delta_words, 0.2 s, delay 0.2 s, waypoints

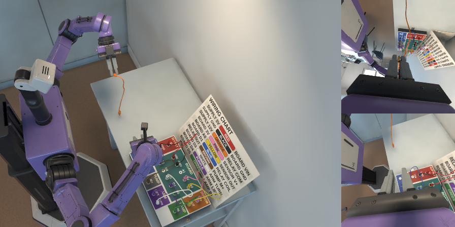R -54 1203 627, -22 71 67, 95 -1 32, 22. L -175 1106 897, 23 71 -67, 95 0 33, 10. Base. Camera 1454, 5 84 53, 100 -6 0

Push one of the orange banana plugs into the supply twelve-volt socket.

R left 1 up 1 L right 30 down 110 near 100 tipaway 0 close 10 B500500500
